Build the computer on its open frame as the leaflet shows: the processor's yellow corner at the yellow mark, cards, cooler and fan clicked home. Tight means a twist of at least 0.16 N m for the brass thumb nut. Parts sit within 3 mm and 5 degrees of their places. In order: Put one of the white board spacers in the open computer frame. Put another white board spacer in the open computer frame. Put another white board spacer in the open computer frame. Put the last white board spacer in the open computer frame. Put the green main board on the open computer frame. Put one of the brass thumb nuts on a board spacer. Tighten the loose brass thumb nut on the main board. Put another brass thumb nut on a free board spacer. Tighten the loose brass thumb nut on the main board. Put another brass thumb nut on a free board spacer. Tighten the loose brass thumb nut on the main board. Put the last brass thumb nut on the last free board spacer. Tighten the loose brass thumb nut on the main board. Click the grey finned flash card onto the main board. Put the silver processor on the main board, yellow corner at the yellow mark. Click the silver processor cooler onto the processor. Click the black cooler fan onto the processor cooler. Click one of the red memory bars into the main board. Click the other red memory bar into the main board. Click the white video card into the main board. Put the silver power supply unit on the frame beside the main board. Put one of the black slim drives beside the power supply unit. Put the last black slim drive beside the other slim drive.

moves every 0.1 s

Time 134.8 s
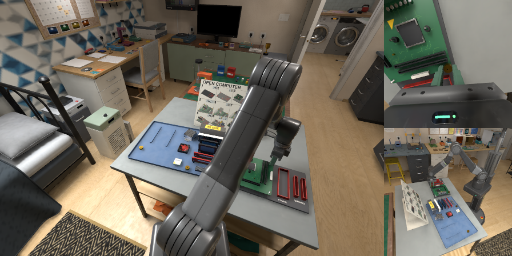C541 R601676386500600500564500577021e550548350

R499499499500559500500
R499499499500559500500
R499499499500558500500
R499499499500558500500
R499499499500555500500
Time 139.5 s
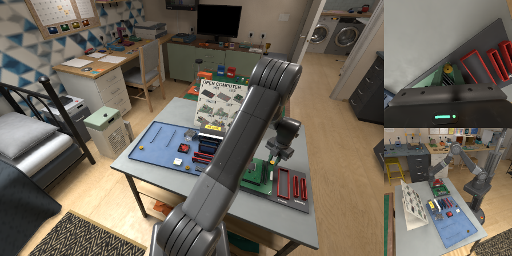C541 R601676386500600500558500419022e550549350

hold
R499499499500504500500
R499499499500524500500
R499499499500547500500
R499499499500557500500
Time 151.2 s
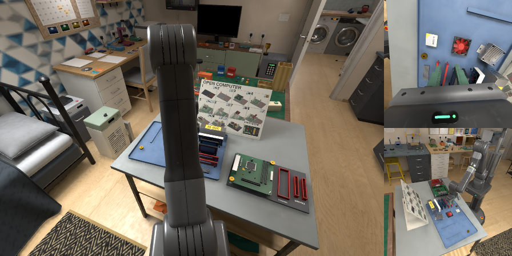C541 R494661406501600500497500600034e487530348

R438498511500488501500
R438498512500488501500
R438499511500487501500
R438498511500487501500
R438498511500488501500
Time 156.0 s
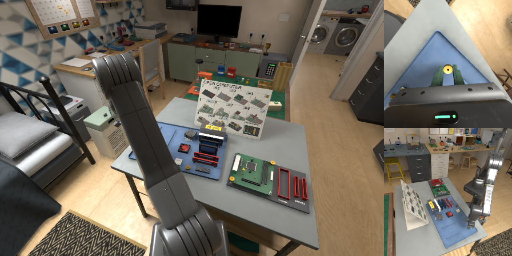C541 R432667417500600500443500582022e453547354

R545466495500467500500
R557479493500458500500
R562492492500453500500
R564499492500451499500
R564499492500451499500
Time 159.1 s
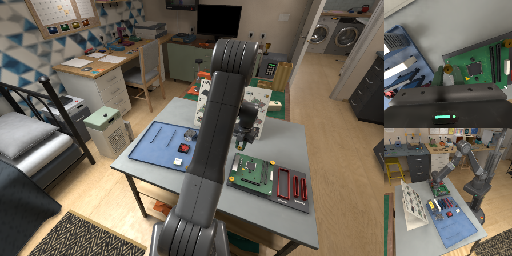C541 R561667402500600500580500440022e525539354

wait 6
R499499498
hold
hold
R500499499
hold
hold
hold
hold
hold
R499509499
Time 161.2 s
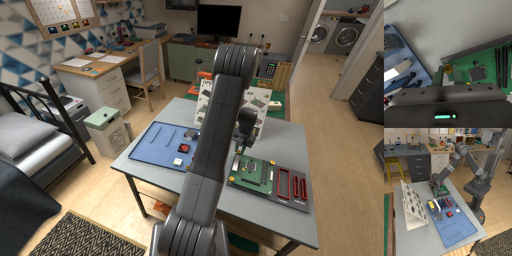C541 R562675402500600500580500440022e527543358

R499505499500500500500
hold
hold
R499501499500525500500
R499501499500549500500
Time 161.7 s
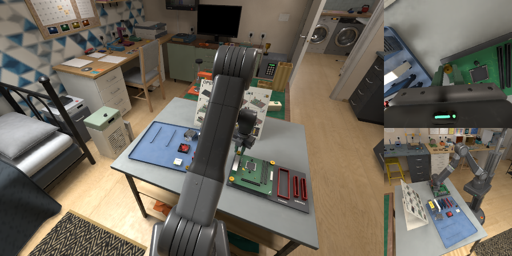C541 R562676402500600500571500429022e527543359

R499501499500558500500
R499501499500559500500
R499500499500559500500
R499500499500559500500
R499500499500559500500
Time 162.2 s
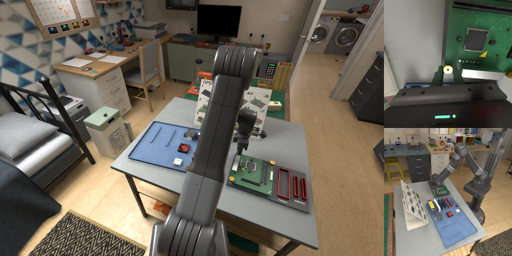C541 R562676402500600500469500405022e527543359

R499500499500559500500
R499500499500559500500
R499500499501559500500
R499500499501559500500
R499500499500559500500
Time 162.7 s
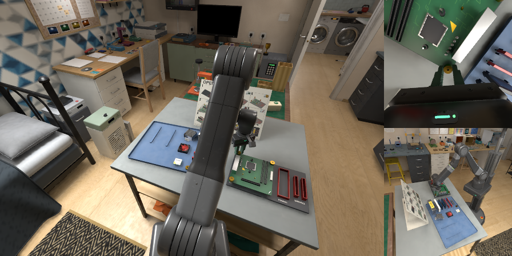C541 R562676402500600500404500474022e527543358

R499500499500559500500
R499500499500559500500
R499500499500560500500
R499500499500559500500
R499500499500559500500
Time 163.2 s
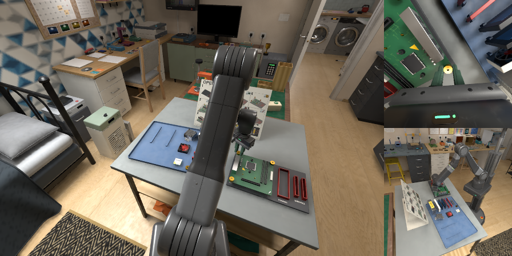C541 R562676402500600500442500582022e527543358

R499500499500559500500
R499500499500559500500
R499500499500558500500
R499500499500558500500
R499500499500559500500
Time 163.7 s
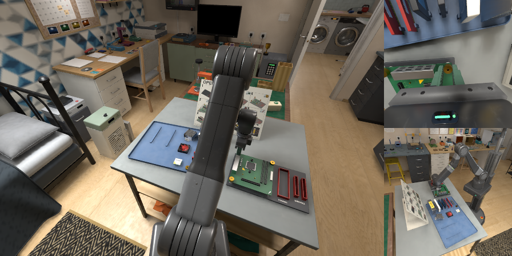C541 R562676402500600500547500588022e527543358

R499500499500559500500
R500500499500558500500
R500499499500558500500
R499499499500555500500
R499499499500534500500
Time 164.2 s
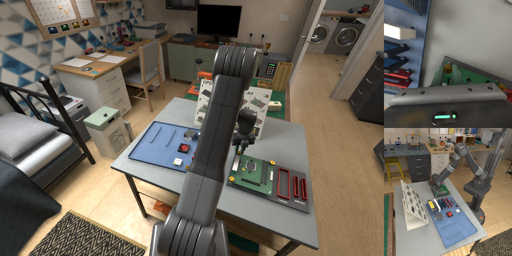C541 R562676402500600500600500499022e527543358

R499499499500512500500
hold
hold
R499499499500500500510
R499499499500500500506
hold
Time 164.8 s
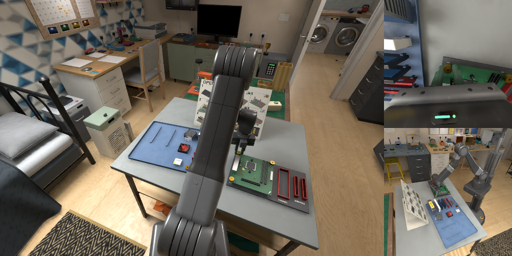C541 R562676402500600500599500489028e527543358

hold
R499499499500496500500
R500499499500475500500
R500499499500453500500
R499500499500444500500
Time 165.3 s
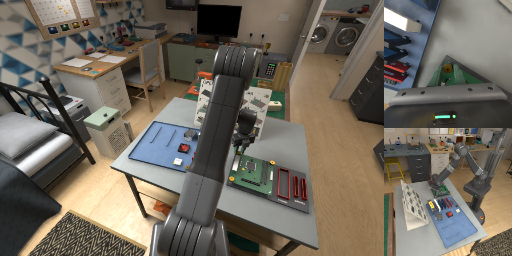C541 R562676402500600500594500535028e527543358

R499500499500442500500
R499499499500441500500
R500499499501441500500
R499499499501442500500
R499499499500442500500
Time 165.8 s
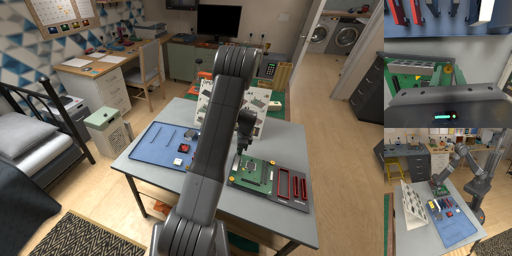C541 R562676402500600501511499599028e527543358

R499499500499441500500
R499499499500441500500
R499499499500442500500
R500499499500442500500
R500500500500442500500
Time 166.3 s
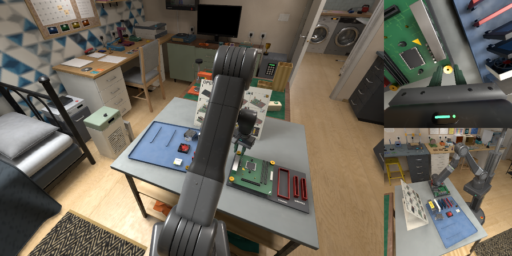C541 R562676402500600500416500554028e527544358

R500499499501442500500
R499499499500441500500
R499499499500441499500
R499499500500441500500
R499499499500442500500
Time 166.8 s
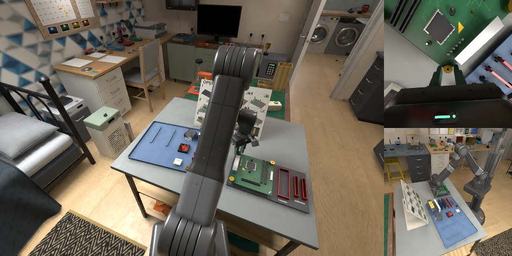C541 R562676402500600500414500448028e527544358

R499499499500442500500
R499499499500441500500
R500499499500441500500
R500499499501442500500
R499499499501442500500
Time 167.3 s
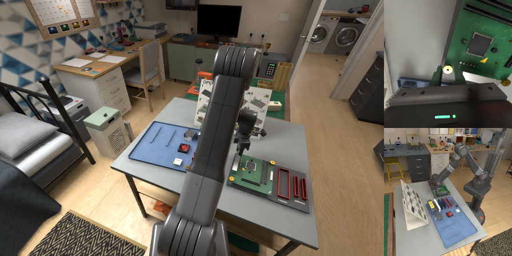C541 R562676402500600500508500400028e527544358

R499499499500442499500
R499499499500441499500
R499499499500445500500
R500499499500466500500
hold
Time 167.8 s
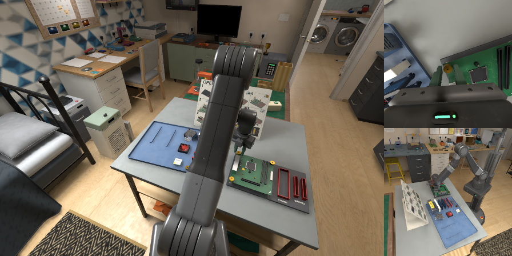C541 R562676402500600500580500441028e527543358

hold
hold
R499499499500500500472
hold
hold
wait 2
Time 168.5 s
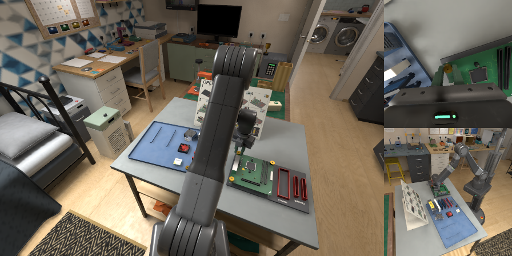C541 R562676402500600500580500441021e527543358

hold
R499500499500513500500
R499500499500537500500
R499500499500553500500
R499500499500558500500
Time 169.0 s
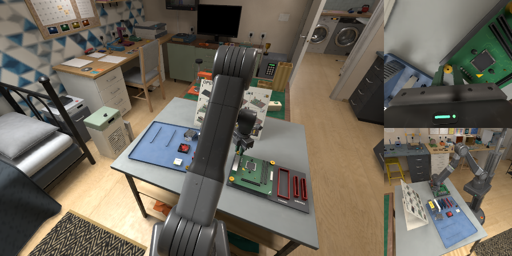C541 R562676402500600500534500406021e527543358

R499500499500559500500
R499500499500559500500
R499500499500558500500
R499500499500558500500
R499500499500559500500
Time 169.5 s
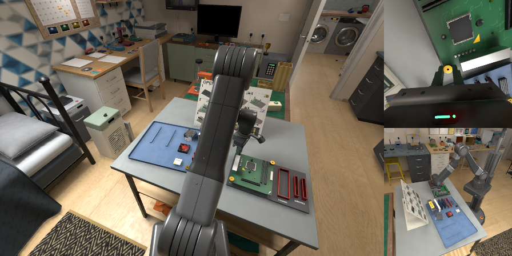C541 R562676402500600500431500427021e527544358

R499500499500559500500
R499500499500558500500
R499500499500558500500
R499500499500559500500
R499500499500559500500
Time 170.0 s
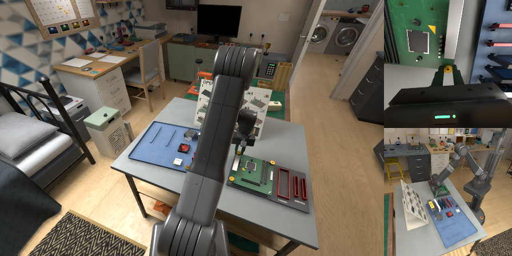C541 R562676402500600500404500529021e527544358

R499500499500558500500
R499500499500558500500
R499500499500559500500
R499500499500559500500
R499500499500558500500
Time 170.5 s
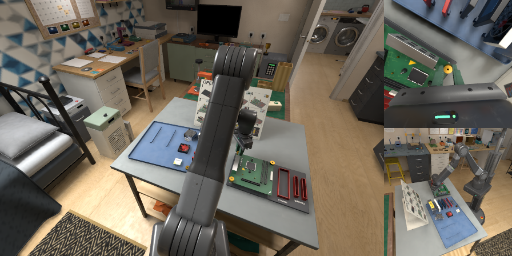C541 R562676402500600500483500599021e527544359

R499500499500558500500
R499500499500559500500
R499500499500559500500
R499500499500558500500
R499500499500558500500
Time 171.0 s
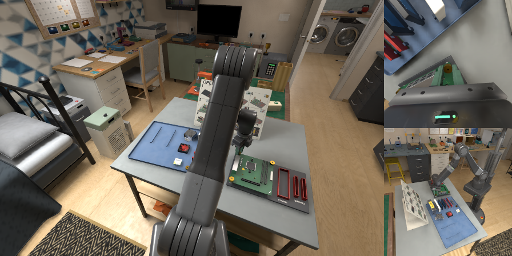C541 R562676402500600500574500568021e527544359

R499500499500559500500
R499500499500559500500
R499500499500545500500
R499500499500522500500
hold
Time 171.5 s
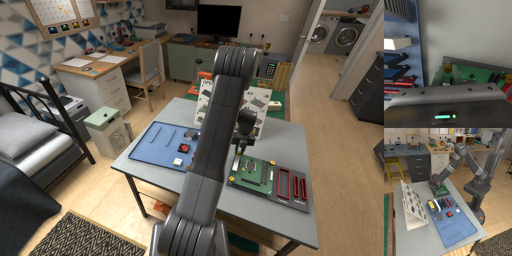C541 R562676402500600500599500488021e527544359

hold
R499500499500499500510
R499500499500499500507
hold
hold
R499499500500496500500
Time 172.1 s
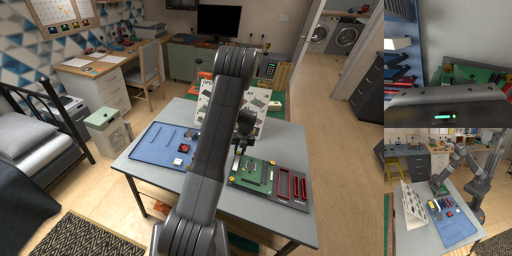C541 R562677402500600500599500488028e527544359

R500498500501476500500
R500499499501453500500
R499499499500443500500
R499499499500442500500
R499499499500442500500
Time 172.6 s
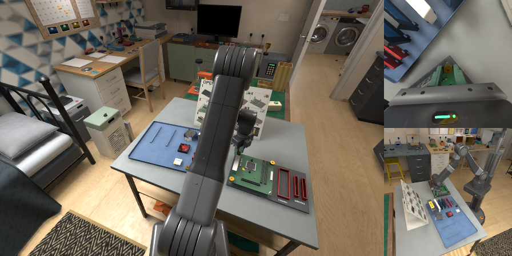C541 R561677402500600500584500555028e527544359

R500499499500441500500
R499499500500441500500
R499499499500442500500
R499499499501442500500
R500499499501441500500
